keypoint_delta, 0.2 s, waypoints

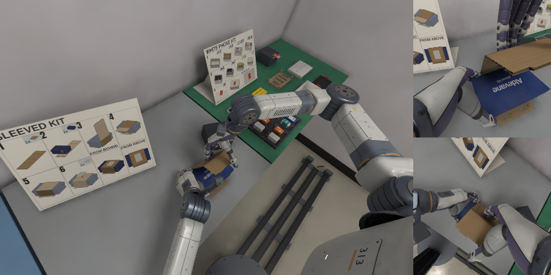R 142 608 351, 28 83 -48, -71 52 48, 96, tips 16 -12 123, 21 106 124, 4 106 126, -12 107 122, -29 104 102. L 75 735 321, 40 85 33, 63 0 -77, 96, tips 15 15 121, 21 -110 123, 4 -109 124, -12 -110 120, -28 -108 100. Base. Camera 789, 12 80 59, 99 -15 0

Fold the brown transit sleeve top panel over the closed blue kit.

R500500500500500500500501500t500500500i500500500m500499500r500500500l500500500 L500501501501500498501501498t500496501i500502499m500500500r500501500l500499499 B500500500
